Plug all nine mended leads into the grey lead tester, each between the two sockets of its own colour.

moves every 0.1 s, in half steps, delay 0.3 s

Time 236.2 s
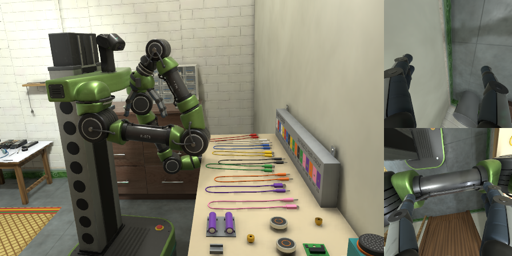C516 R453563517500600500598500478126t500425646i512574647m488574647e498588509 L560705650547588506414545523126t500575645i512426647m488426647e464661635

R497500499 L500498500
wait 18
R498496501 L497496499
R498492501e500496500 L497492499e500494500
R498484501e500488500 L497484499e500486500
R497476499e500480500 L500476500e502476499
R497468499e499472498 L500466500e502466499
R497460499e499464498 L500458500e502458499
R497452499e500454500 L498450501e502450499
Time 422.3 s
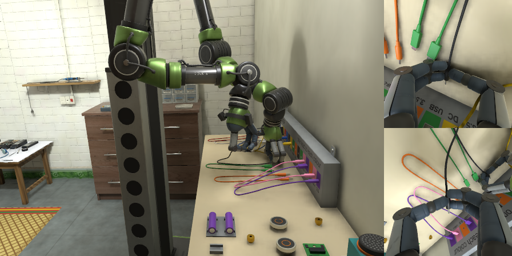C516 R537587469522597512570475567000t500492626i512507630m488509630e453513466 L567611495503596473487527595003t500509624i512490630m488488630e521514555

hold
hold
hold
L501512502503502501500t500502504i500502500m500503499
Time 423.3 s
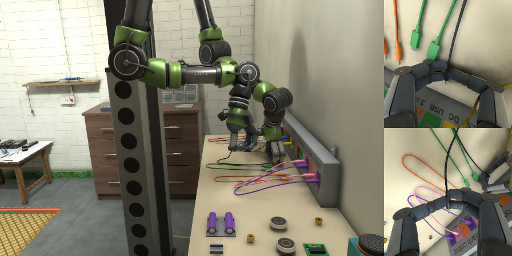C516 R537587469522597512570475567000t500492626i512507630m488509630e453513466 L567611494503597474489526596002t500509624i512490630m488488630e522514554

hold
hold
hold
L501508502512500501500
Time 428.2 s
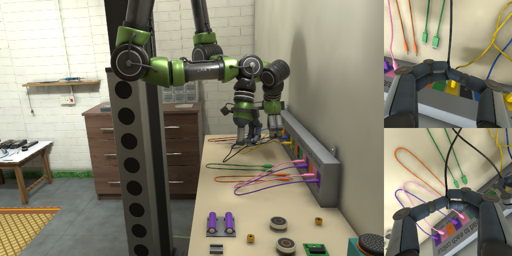C516 R542582472521595521557470577000t500492626i512507630m488509630e454514466 L567587503502597478509522597000t500507625i512491630m488490630e514517564

R587502613497452508500 L426472625507536492500
R582510624493454508500 L426478609511532492500
R574520626491460509500 L430482591514530493500
R558536619488466511500 L440486570515526494500
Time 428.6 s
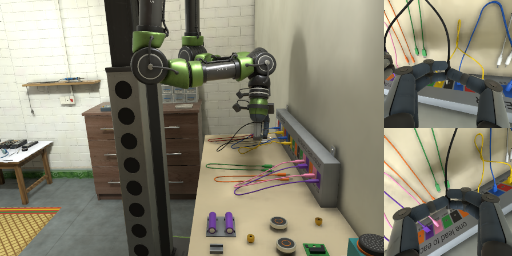C516 R556582487511595528533470590000t500492626i512507630m488509630e472518466 L557578525501597476532522592000t500507625i512491630m488490630e496517588

R545548603487472509500 L448488555513524495500
R533552580487478509500 L456492541513520495500
R526548558488484507500 L465494532512516496500
R521536539491488505500 L474496523510512497500
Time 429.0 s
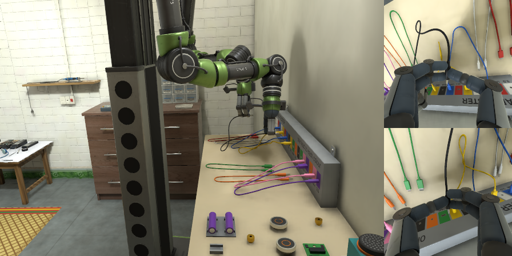C516 R565586504502597524517476596000t500492626i512507630m488509630e487518471 L548576536501598483545515588000t500507625i512491630m488490630e489514598

R515526524495492503500 L481496515505508497500
R514518513496496502500
R512512505
R512508501
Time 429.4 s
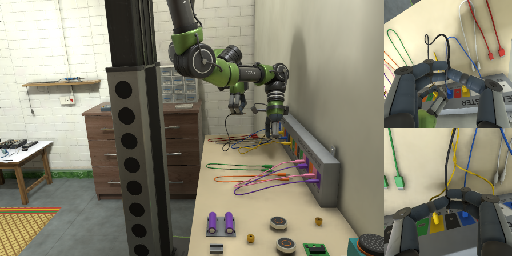C516 R569593513496598517509483598000t500492626i512507630m488509630e499516478 L543575542502599488553509584000t500507625i512491630m488490630e487512605

R508506498
hold
hold
hold
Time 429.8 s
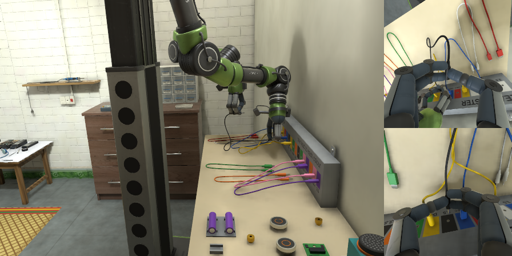C516 R571595515495599516508485598000t500492626i512507630m488509630e503515481 L542575542502599489554508584000t500507625i512491630m488490630e487511607

hold
hold
hold
R499498498 L496500497
R498498496
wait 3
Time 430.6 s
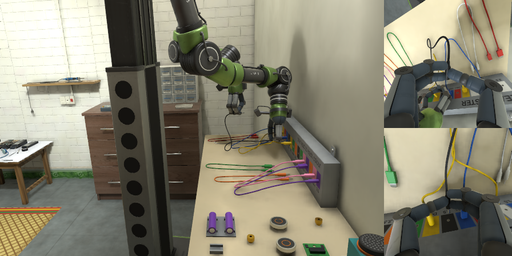C516 R572596514495599516508485598000t500492626i512507630m488509630e504515481 L542575542502599489554508584000t500507625i512491630m488490630e487511607

R505500497500498500500
R511500494
R519500492
R520500494
R518500495
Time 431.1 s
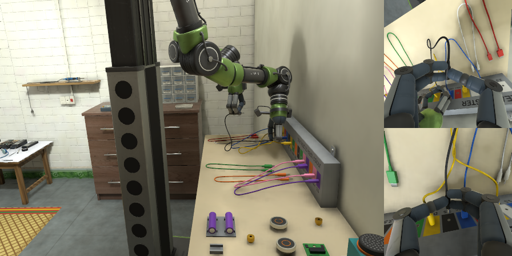C516 R572596514495599516508485598000t500492626i512507630m488509630e504515481 L542575542502599489554508584000t500507625i512491630m488490630e487511607

R516500496 Lt500483488i500517489
R516498496500500500500
R514498497
hold
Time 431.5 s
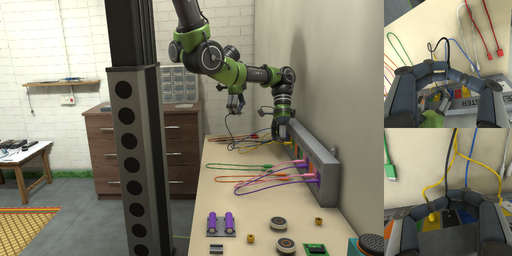C516 R576596513495599516507484599000t500492626i512507630m488509630e507514482 L542575542502599489554508584000t500507625i512491630m488490630e487511607

R506500499
R504500498500500500500t500517487i500483489m500482488
hold
hold
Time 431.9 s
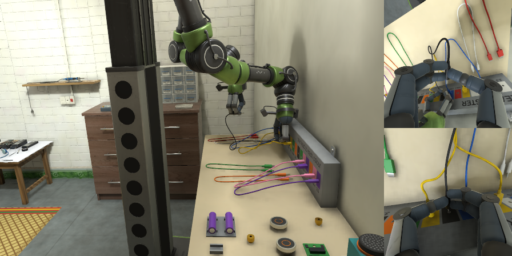C516 R577596513494599516507484599000t500492626i512507630m488509631e509513483 L542575542502599489554508584000t500507625i512491630m488490630e487511607

R505498497
R508498498
R514498497500500500500
R521498498500498500500
R528498497500496500500
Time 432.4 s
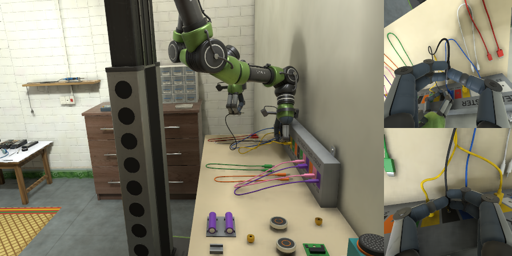C516 R578596513494599516507484599000t500492626i512507630m488509631e509513483 L542575542502599489554508584000t500507625i512491630m488490630e487511607

R529496496499494498500
R532496497
R533496498
R532496497
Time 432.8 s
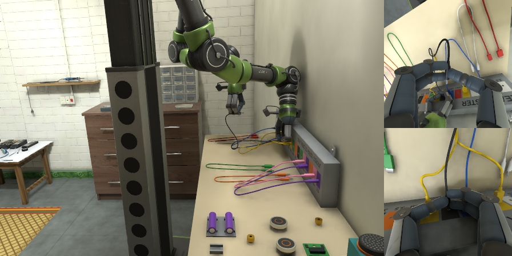C516 R579596513493598516505484599000t500492626i512507630m488509631e511512483 L542575542502599489554508584000t500507625i512491630m488490630e487511607

hold
R528496494
R528498494
R524498494
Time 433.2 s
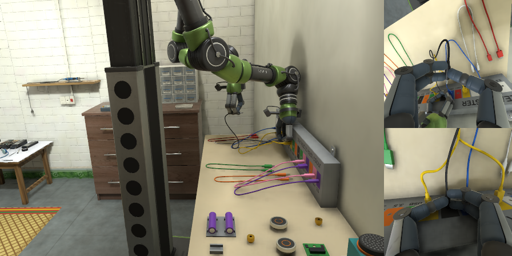C516 R580596513495599515502485599000t500492626i512507630m488509631e511512484 L541575542503599489554508584000t500507625i512491630m488490630e487511607

R520498496
R519498497
hold
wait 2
Rm500482488
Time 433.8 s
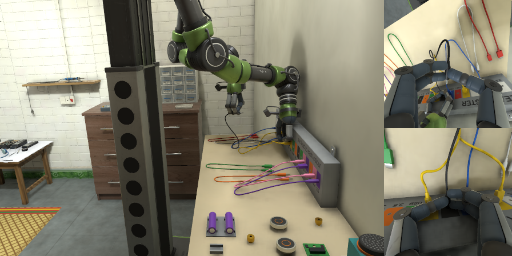C516 R580596513495599515502485599000t500492626i512507630m488509631e511512483 L541575542503599489554508584000t500507625i512491630m488490630e487511607

Rt500512492i500488492m500487492
Rt500502499i500499497m500497497
Rt500494503i500506500m500505500
Rt500492504i500508500m500506500
Rt500491505i500507501
Rt500492504i500506501m500504500
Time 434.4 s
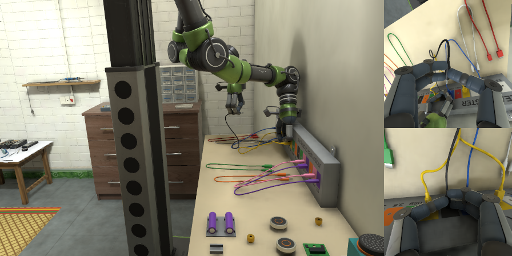C516 R580596512495599515502485599001t500492626i512509630m488511631e511512483 L541575542503599489554508584000t500507625i512491630m488490630e487511607

Rt500492504i500502500
R515498499t500492504i500499500
R504496500t500491504m500503500
R496496500t500491504
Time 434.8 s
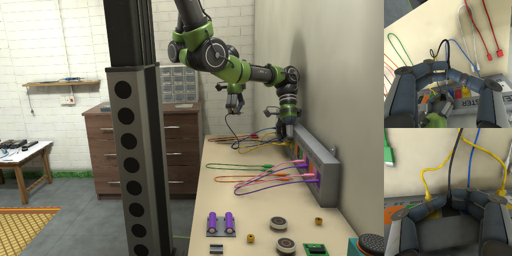C516 R580596512496599515502486599010t500488628i512516631m488514630e511513483 L541575542503599489554508584000t500507625i512491630m488490630e487511607

R491490500t500491504
R488486499m500502501
R486476499
R483468498t500497502
R478464496t500502499m500499500
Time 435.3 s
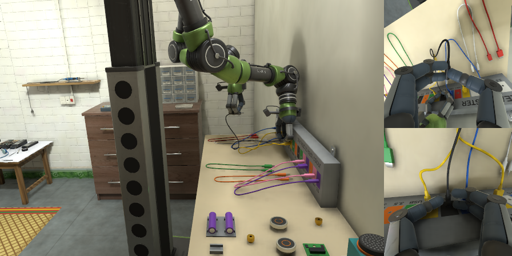C516 R580595513496599515502485599015t500483630i512514631m488516630e510513483 L542575542502599489554508584000t500507625i512491630m488490630e487511607

R471462488501500497500t500505498m500498500
R462460470498500492500t500506498
R452460448497500490500t500504498
R441474423494504489500
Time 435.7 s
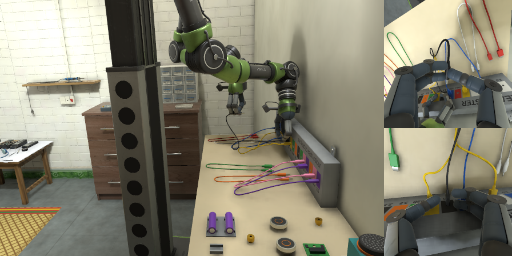C516 R578591512494599515504485599020t500479632i512514631m488516631e508514482 L542575542502599489554508584000t500507625i512491630m488490630e487511607

R434494406491510491500
R436520405486518494500
R442540415483524498500
R452548435483528502500
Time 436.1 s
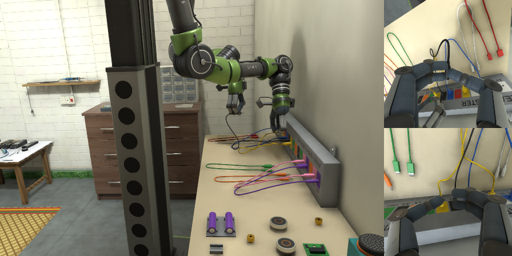C516 R571585504500599514504486599013t500484629i512514631m488515631e493517474 L542575542502599489554508584000t500507625i512491630m488490630e487511607

R461546453484528504500
R472538469487524505500
R481528481488520504500
R488518490
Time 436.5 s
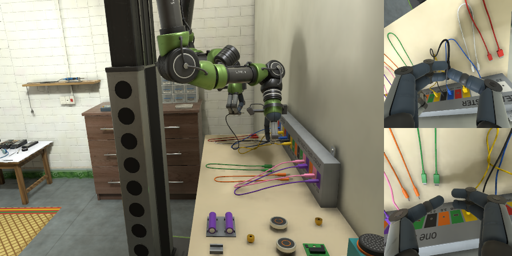C516 R563590492502600507514493599013t500484629i512514631m488515631e487518471 L542575542502599489554508584000t500507625i512491630m488490630e487511607

hold
hold
hold
hold
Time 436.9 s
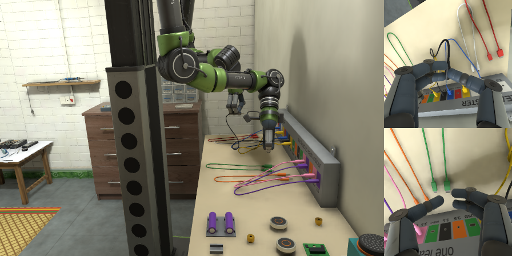C516 R560595488500600500526500597013t500484629i512514631m488515631e487518471 L542575542502599489554508584000t500507625i512491630m488490630e487511607

R496508500t500496500i500504500m500504500
R494518501
R489532501
R489542501
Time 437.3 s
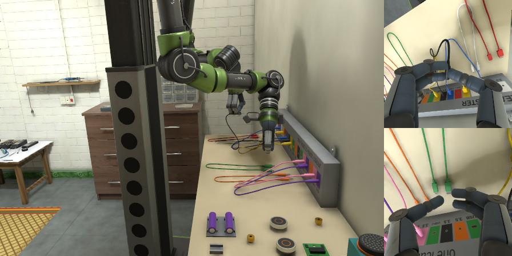C516 R559595488500600499527501596013t500484629i512514631m488515631e488518471 L542575542502599489554508584000t500507625i512491630m488490630e487511607

R489550501500502500500
R492552502
R494550501
R496544502
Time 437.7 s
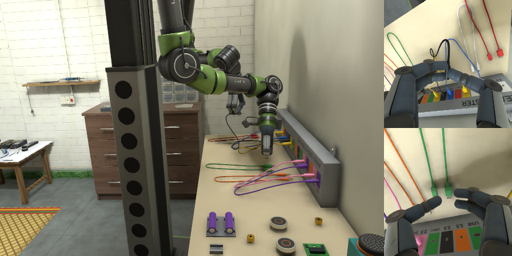C516 R558600488500600499527501596021t500481629i512518631m488518631e488518471 L542575542502599489554508584000t500507625i512491630m488490630e487511607

R498536501
R498526501
R499516498
hold
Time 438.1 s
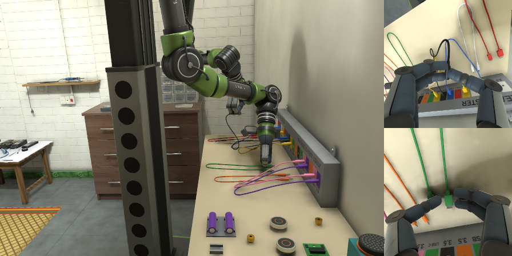C516 R557608488500600499527501596021t500480629i512518631m488518631e490518472 L542575542502599489554508584000t500507625i512491630m488490630e487511607

hold
Rt500499502
hold
hold
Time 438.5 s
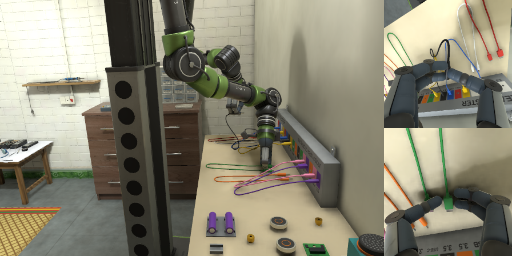C516 R557610488500600499527501596021t500481628i512518630m488519630e492517473 L542575542502599489554508584000t500507625i512491630m488490630e487511607

Rt500503501i500495500m500495500
hold
Rt500503501m500495500
Rt500503501i500496500m500495500
Rt500498502i500496501m500500501
Ri500496500m500501500
Ri500495500
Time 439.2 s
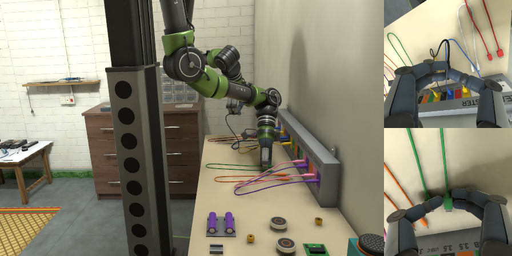C516 R557610488500600499527501596014t500484628i512514630m488514630e492518473 L542575542502599489554508584000t500507625i512491630m488490630e487511607

Ri500495500
hold
Rt500500501i500500499m500499500
Rt500503499i500499499m500497499
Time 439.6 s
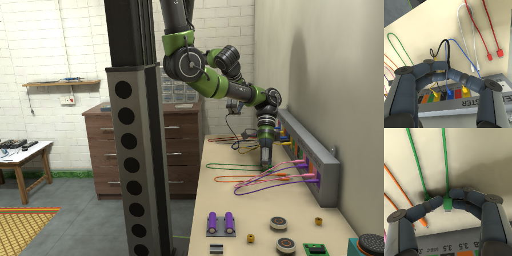C516 R558610488500600499527501596012t500483628i512510630m488514630e492518473 L542575542502599489554508584000t500507625i512491630m488490630e487511607

Rt500506498i500497498m500495498
Rt500506498i500496498m500495498
hold
hold
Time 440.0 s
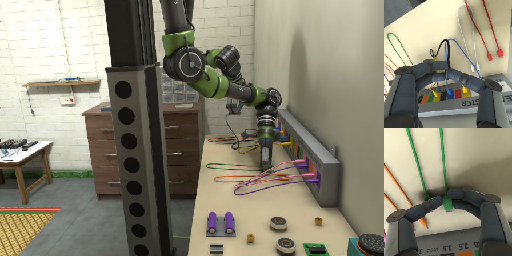C516 R558610488500600499527501596011t500483628i512508630m488514630e492518473 L542575542502599489554508584000t500507625i512491630m488490630e487511607

hold
R497502499
R497498499
R497490499
R498484501
R498474501
R498468501 Lt500483487i500517487m500517490
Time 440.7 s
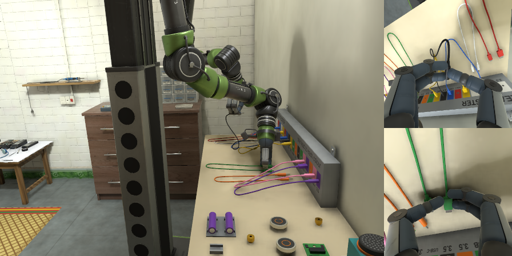C516 R558610488500600499527501596009t500485627i512508630m488513630e491518473 L542575542502599489554508584000t500507625i512491630m488490630e487511607

R500460500502496499500
R504454503504492500500
R511444508508486498500
R517432511510482497500
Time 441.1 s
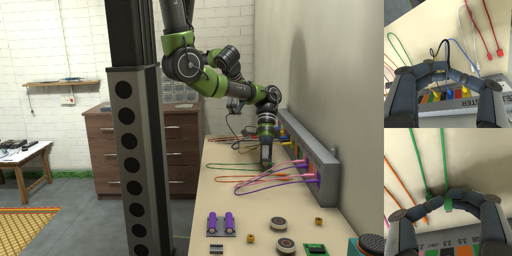C516 R558607488500600499527501596009t500485627i512508630m488514630e490518472 L542575542502599489554508584000t500507625i512491630m488490630e487511607

R528428519512478498500
R537432528514476497500
R543456534515476499500
R540488533513480500500
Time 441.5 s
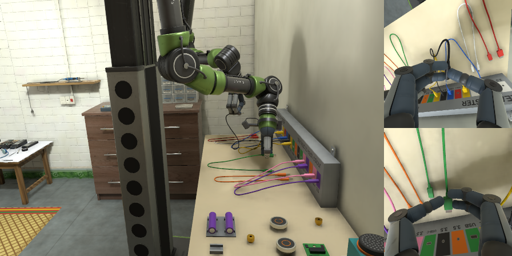C516 R559599489501600503522497598009t500485627i512508630m488514630e487518471 L542575542502599489554508584000t500507625i512491630m488490631e487511607

R533512528510484502500
R526522520507488501500
R520520512505492502500
R516516505
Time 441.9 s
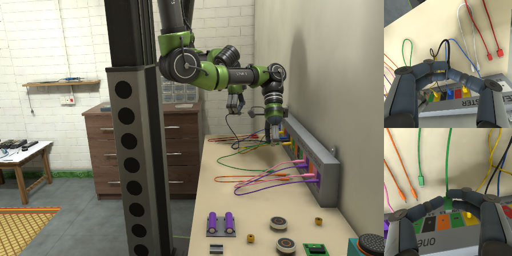C516 R565591494501599510509490599009t500485627i512508630m488514630e489518471 L542575542502599489554508584000t500507625i512491630m488490631e487511607

R514510501502498499500
R511508499
hold
hold
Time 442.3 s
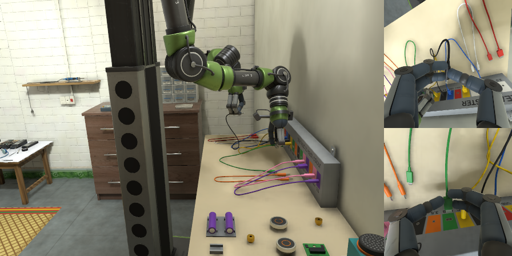C516 R569594497499599514504486599009t500485627i512508630m488514630e493517473 L542575542502599489554508584000t500507625i512491630m488490631e487511607

R500500500
R500500500
hold
hold
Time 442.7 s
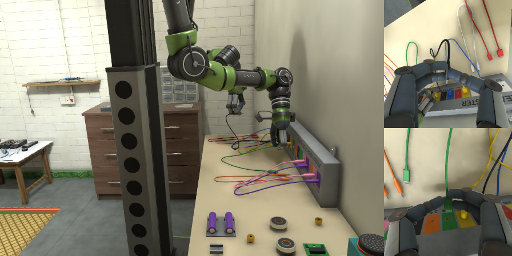C516 R571596497499599514504486599009t500485627i512508630m488514630e494517474 L542575542502599489554508584000t500507625i512491630m488490631e487511607

R506500499501502502500
R514500497500504504500
R520498496500506504500
R523498497500506504500
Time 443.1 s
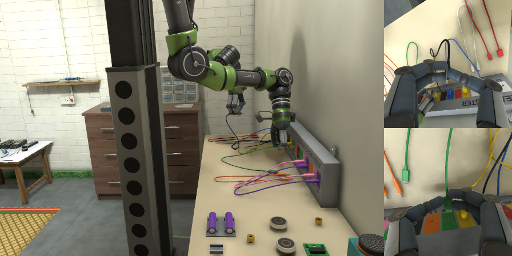C516 R571596497499599514504486599009t500485627i512508630m488514630e495517474 L542575542502599489554508584000t500507625i512491630m488490631e487511607

R520500499499504503500
R517500498
R512500498
hold
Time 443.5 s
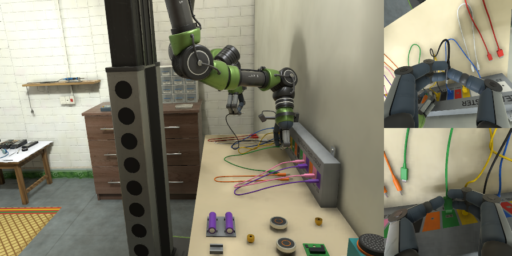C516 R574596496497599514507486599009t500485627i512508630m488514630e498516475 L542575542502599489554508584000t500507625i512491630m488490631e487511607

hold
hold
R502500499
hold
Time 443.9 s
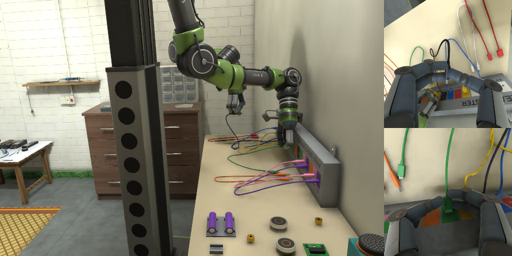C516 R576596496497599514507486599009t500485627i512508630m488513630e501516476 L542575542502599489554508584000t500507625i512491630m488490631e487511607

Rt500505498i500495498m500494498
R500500500
R498500501
R501500502
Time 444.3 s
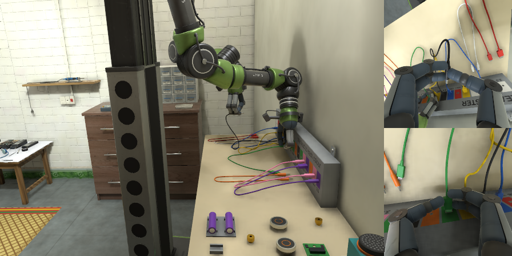C516 R576596496497599514507486599009t500485627i512508630m488513630e501516476 L542575542502599489554508584000t500507625i512491630m488490631e487511607

R504500500
R511498499
R515498499
R517500498
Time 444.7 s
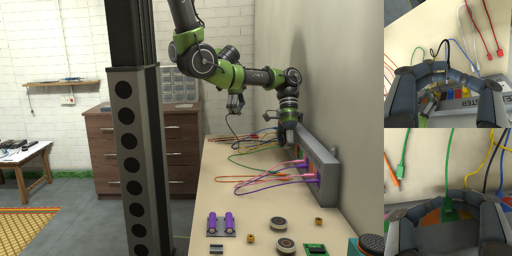C516 R576596496497599514507486599008t500485628i512508630m488513630e501516476 L542575542502599489554508584000t500507625i512491630m488490631e487511607

Rt500506497i500494497m500494497
hold
R509500500
hold
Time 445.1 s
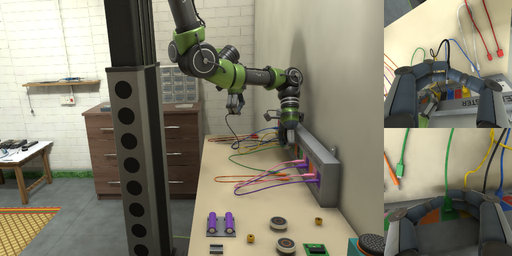C516 R577596496497599514507486599008t500485628i512507630m488513630e503516476 L542575542502599489554508584000t500507625i512491630m488490631e487511607

hold
R513498500t500508496i500493496m500492496
R518498500t500513492i500490494m500489494
R522498499i500489494m500488494
R525498500t500513492
R528498501i500489493
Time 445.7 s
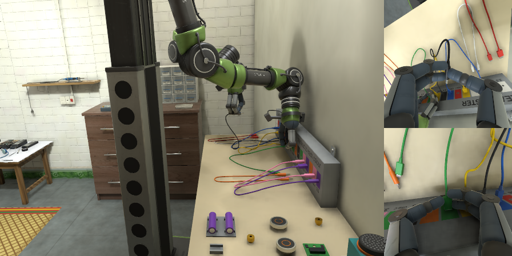C516 R578596496497599514507486599008t500485627i512507630m488513630e504515477 L542575542502599489554508584000t500507625i512491630m488490631e487511607

R531498499
hold
R530498498
hold
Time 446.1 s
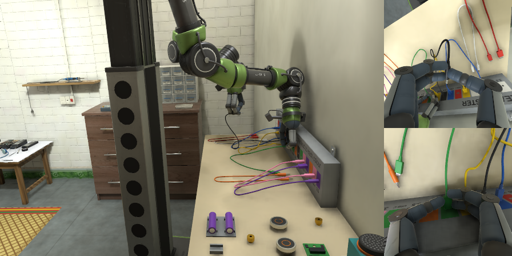C516 R578596496497599514507486599007t500486627i512507630m488513630e504515477 L541575542503599489554508584000t500507625i512491630m488490631e487511607

R529498496
R526498498
R521498498
R520498499
hold
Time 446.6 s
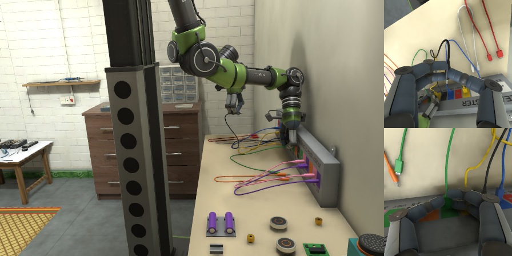C516 R578596496498599514506486599007t500486627i512507630m488513630e504515477 L541575542503599489554508584000t500507625i512491630m488490631e487511607

hold
hold
Ri500489494
Rt500509495i500494496m500492495
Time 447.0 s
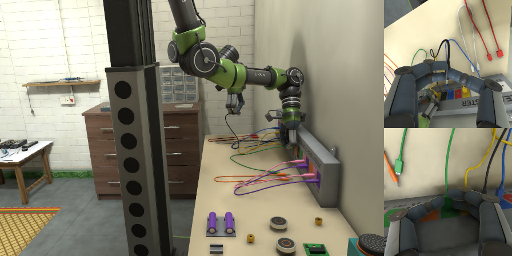C516 R578596496498599514507486599007t500486627i512507630m488513630e504515477 L541575542503599489554508584000t500507625i512491630m488490631e487511607

Rt500501500i500503499m500499499
Rt500496502i500510500m500504500 Li500517488m500518488
Rt500495503i500510501m500504501
R521498500t500495502i500511501m500504500
R517498502i500509502
R506496503t500499500i500504501m500504501
R496494505i500499500
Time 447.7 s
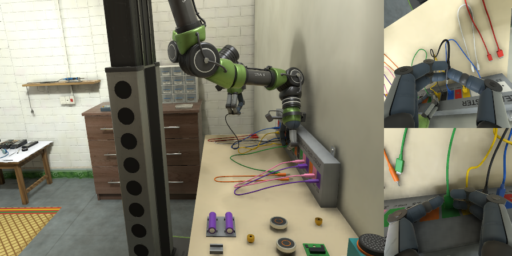C516 R579596496498599513506487599016t500483629i512515629m488516630e504515476 L541575542503599489554508584000t500507625i512491630m488490631e487511607

R491488505t500501500
R490482503
R488474502m500502501
R483468502i500499500
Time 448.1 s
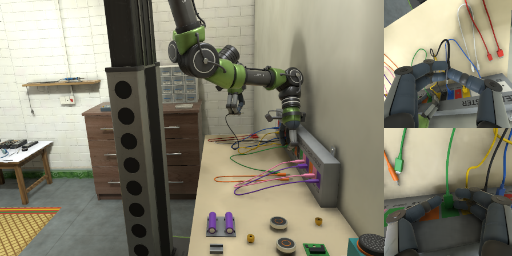C516 R579596496499599514506487599021t500481630i512519631m488517630e503516476 L542575542502599489554508584000t500507625i512491630m488490631e487511607

R476462497500502500500
R468460490500502496500m500499499
R461458469498508492500m500498499
R453464446495516491500
